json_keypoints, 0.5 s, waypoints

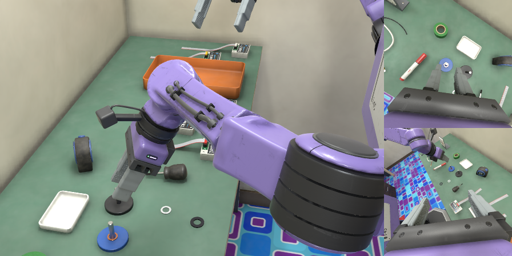R 463 -143 308, 19 74 -64, 92 -36 -14, 94. L 573 209 136, 46 19 -87, 39 -92 1, 33. Camera 333 737 653, 17 -80 -57, -98 -21 -1
{"right": {"points": [439.4, -231.5, 385.4, 410.2, -122.1, 316.0, 515.2, -163.5, 300.1]}, "left": {"points": [517.6, 186.3, 239.9, 583.3, 184.2, 135.9, 562.6, 233.3, 135.6]}}

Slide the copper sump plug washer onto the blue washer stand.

{"right": {"points": [439.4, -231.3, 385.5, 410.2, -121.9, 316.0, 515.2, -163.4, 300.2]}, "left": {"points": [509.0, 181.0, 256.5, 575.1, 178.5, 152.5, 553.3, 230.3, 152.6]}}
